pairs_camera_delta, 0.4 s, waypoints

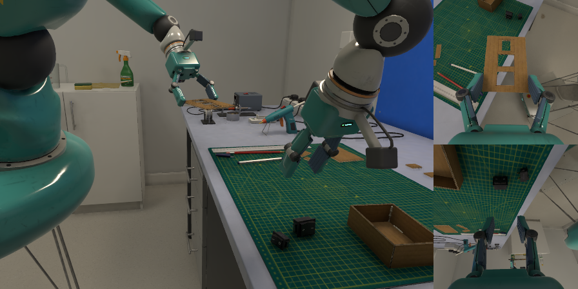R 136 31 482, -20 69 70, -93 9 -35, 43. L -44 -107 742, 39 86 -33, -82 15 -56, 80. Camera 299, 2 -95 -30

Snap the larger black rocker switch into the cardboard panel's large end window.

R: position x=+18 y=+58 z=-13 rotation rx=-0.3 ry=+3.1 rz=+0.6 | L: position x=+0 y=+0 z=+0 rotation rx=+0.1 ry=+0.0 rz=+0.0 grip=-6
